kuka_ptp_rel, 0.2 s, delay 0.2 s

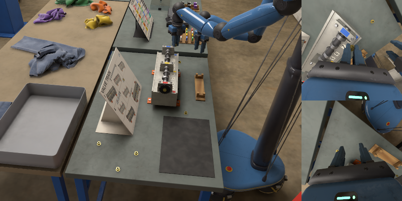R joints 0 3 105 0 -108 -55, 450 -215 128, 0 0 -100, -82 58 0, 44. L joints -31 43 58 0 -101 164, 591 -86 206, 0 0 -100, -73 -69 0, 12. Torso joints 806. Base. Camera 291 1520 1057, 21 -75 -63, -96 -29 4

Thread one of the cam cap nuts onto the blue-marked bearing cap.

R: PTP_REL {A1 0.09, A2 0.04, A3 -0.11, A4 0.03, A5 0.05, A6 -0.08}
L: PTP_REL {A1 0.01, A2 1.16, A3 -2.79, A4 0.22, A5 1.42, A6 0.65}
L: GRIP(7.4)
